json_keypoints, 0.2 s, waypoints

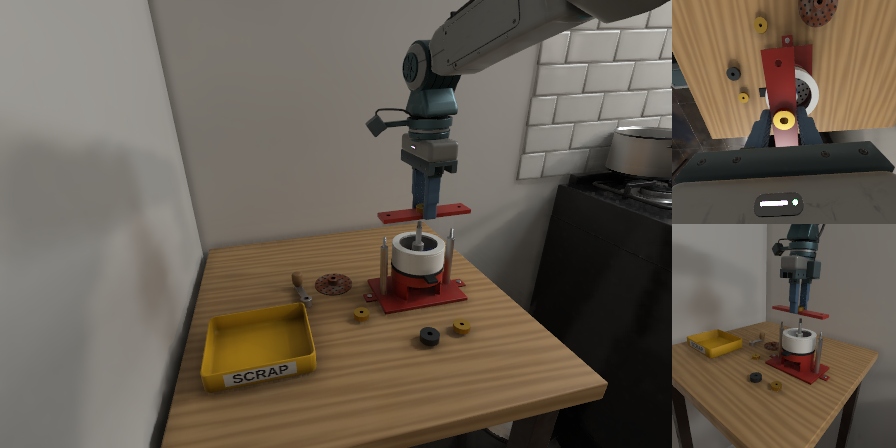R 611 -104 183, -1 0 -100, 100 -1 -1, 34. Camera 93 159 407, 90 -18 -41, -22 -98 -4
{"arm": {"points": [612.5, -103.7, 302.6, 584.3, -104.1, 182.9, 637.9, -104.4, 182.3]}}

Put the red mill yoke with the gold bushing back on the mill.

{"arm": {"points": [625.3, -103.3, 297.9, 603.0, -103.9, 178.1, 645.9, -104.1, 177.8]}}
